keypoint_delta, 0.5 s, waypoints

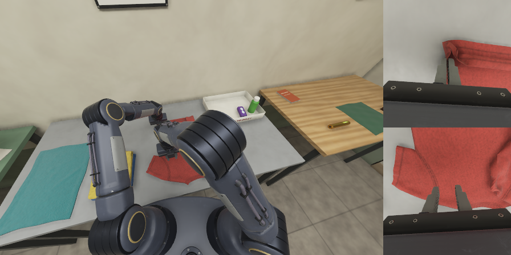R -102 616 312, 0 100 0, 96 0 27, 30. L -223 692 599, -7 96 27, 96 0 27, 2. Base. Head 0 50. Camera 708, 0 77 64, 100 0 0

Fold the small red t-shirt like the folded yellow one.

R424518487 L500501500495500499504500502 B500500499 E500499
